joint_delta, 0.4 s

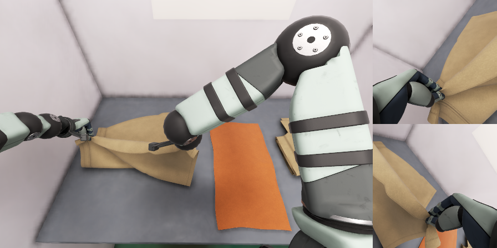R joints 129 13 52 124 67 13 32, 466 -117 1022, 0 0 -100, 95 -31 0, 0, tips 12 32 104, 18 42 106, 4 43 105, -10 39 103. L joints 116 25 29 80 15 -5 -44, 642 206 967, 0 0 -100, -95 32 0, 0, tips 14 -31 105, 18 -43 106, 4 -41 104, -11 -38 102. Torso joints 794. Base. Head -17 49. Camera 131 -22 1524, 63 -19 -75, -29 -96 0

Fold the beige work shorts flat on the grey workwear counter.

R511508503489498485480500t507540474i497474485m501487493r500500500 L496496501490500495500500t506460474i496526485m501511493r500499500 B500500500 E500500
